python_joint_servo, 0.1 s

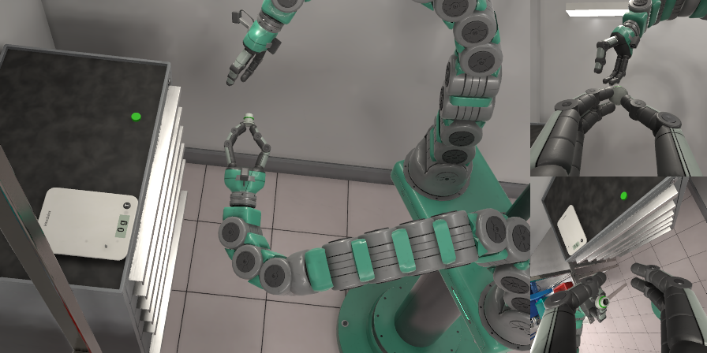R joints 27 3 6 20 9 23 109, 569 -431 234, 50 13 -86, -66 -59 -47, 34, tips 0 -26 146, 12 25 146, -12 25 147. L joints -47 20 23 14 80 34 -33, 579 -313 180, -35 -87 35, -93 36 -3, 8, tips 0 11 144, 12 -15 146, -12 -12 145. Camera 913 500 1419, -23 -47 -85, -94 33 7
right.servo_j([0.470, 0.046, 0.111, 0.350, 0.166, 0.405, 1.897])
right.gripper.move(0.034)
right.move_thumb(0.000, -0.026, 0.146)
right.move_index(0.012, 0.025, 0.146)
right.move_middle(-0.012, 0.025, 0.147)
left.servo_j([-0.819, 0.349, 0.409, 0.251, 1.398, 0.601, -0.569])
left.gripper.move(0.008)
left.move_thumb(0.000, 0.011, 0.144)
left.move_index(0.012, -0.015, 0.146)
left.move_middle(-0.012, -0.012, 0.145)

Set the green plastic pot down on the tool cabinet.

right.servo_j([0.525, 0.019, 0.084, 0.375, 0.266, 0.405, 2.173])
right.gripper.move(0.035)
right.move_thumb(0.000, -0.027, 0.146)
right.move_middle(-0.012, 0.026, 0.147)
left.servo_j([-0.820, 0.348, 0.410, 0.252, 1.397, 0.601, -0.570])
left.gripper.move(0.000)
left.move_thumb(0.000, -0.002, 0.138)
left.move_index(0.012, -0.004, 0.142)
left.move_middle(-0.012, -0.003, 0.141)
